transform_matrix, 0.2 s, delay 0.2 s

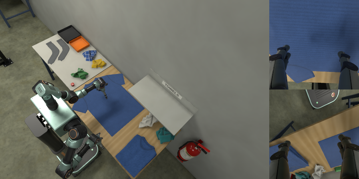R 214 -271 142, 26 0 -97, 33 94 9, 126, tips 0 -75 146, 12 74 147, -12 74 147. L 555 134 131, 0 0 -100, 0 -100 0, 126, tips 0 75 145, 12 -74 147, -12 -74 147. Base. Camera -5 -703 1944, 41 30 -86, 72 -69 10
right matrix: -0.909 0.330 0.256 0.214 0.343 0.939 0.005 -0.271 -0.239 0.092 -0.967 0.142; gripper: 0.126; thumb: 0.000 -0.075 0.146; index: 0.012 0.074 0.147; middle: -0.012 0.074 0.147
left matrix: 1.000 0.000 -0.002 0.555 0.000 -1.000 0.002 0.134 -0.002 -0.002 -1.000 0.131; gripper: 0.126; thumb: 0.000 0.075 0.145; index: 0.012 -0.074 0.147; middle: -0.012 -0.074 0.147
base: 0.000 0.000 0.000

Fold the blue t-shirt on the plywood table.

right matrix: -0.887 0.391 0.245 0.222 0.403 0.915 -0.003 -0.269 -0.226 0.096 -0.969 0.145; gripper: 0.112; thumb: 0.000 -0.064 0.146; index: 0.012 0.063 0.147; middle: -0.012 0.063 0.147
left matrix: 0.996 -0.088 -0.003 0.550 -0.088 -0.996 0.001 0.158 -0.003 -0.001 -1.000 0.136; gripper: 0.113; thumb: 0.000 0.064 0.145; index: 0.012 -0.063 0.147; middle: -0.012 -0.063 0.147
